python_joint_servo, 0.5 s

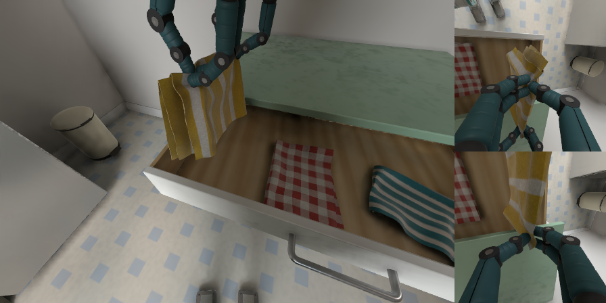R joints 87 39 -75 85 87 -68 -6, 526 -16 929, 15 25 -96, 32 90 28, 0, tips 0 -8 143, 12 8 145, -12 9 146. L joints 116 31 -103 106 98 -76 -17, 390 44 950, 14 27 -95, 32 90 30, 0, tips 0 5 142, 12 -8 145, -12 -7 145. Torso joints 488. Base. Head 0 52. Camera 184 0 1038, 62 0 -78, 0 -100 0
right.servo_j([1.519, 0.673, -1.315, 1.477, 1.510, -1.190, -0.109])
right.gripper.move(0.000)
right.move_thumb(0.000, -0.008, 0.143)
right.move_index(0.012, 0.008, 0.145)
right.move_middle(-0.012, 0.009, 0.146)
left.servo_j([2.018, 0.549, -1.803, 1.854, 1.703, -1.324, -0.299])
left.gripper.move(0.000)
left.move_thumb(0.000, 0.005, 0.142)
left.move_index(0.012, -0.008, 0.145)
left.move_middle(-0.012, -0.007, 0.145)
torso.move(0.488)
base.move(0.000, 0.000, 0.000)
head.move(-0.001, 0.901)

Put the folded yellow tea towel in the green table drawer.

right.servo_j([1.464, 0.658, -1.323, 1.470, 1.469, -1.041, -0.116])
right.move_thumb(0.000, 0.007, 0.135)
right.move_index(0.012, -0.005, 0.139)
right.move_middle(-0.012, -0.006, 0.138)
left.servo_j([1.998, 0.519, -1.870, 1.850, 1.631, -1.345, -0.262])
left.move_thumb(0.000, -0.009, 0.134)
left.move_index(0.012, 0.005, 0.139)
left.move_middle(-0.012, 0.006, 0.139)
head.move(-0.002, 0.901)
